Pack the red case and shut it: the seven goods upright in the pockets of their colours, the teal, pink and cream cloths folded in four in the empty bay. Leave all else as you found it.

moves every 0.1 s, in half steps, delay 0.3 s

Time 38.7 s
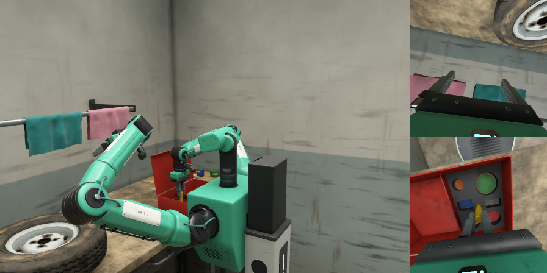C510 R464649642500600500447500415017e533582704 L397573566427550546447500415110e415585460

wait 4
R501500498
R501504496
R501506496
R501506498
R503508500
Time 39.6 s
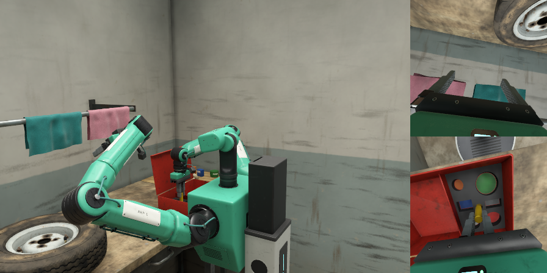C510 R464649642500600500447500415017e533582704 L397573566427550546447500415110e415585460

R503510500
R502514501
R502516501
R503514500
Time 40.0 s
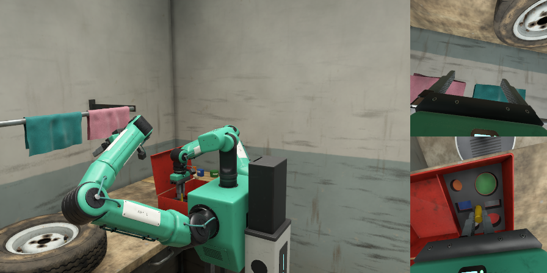C510 R464651641500600500447500415017e532582704 L397573566427550546447500415110e415585460

R503510500e497496495
R501508498e495496496
R501504498502500501500
hold
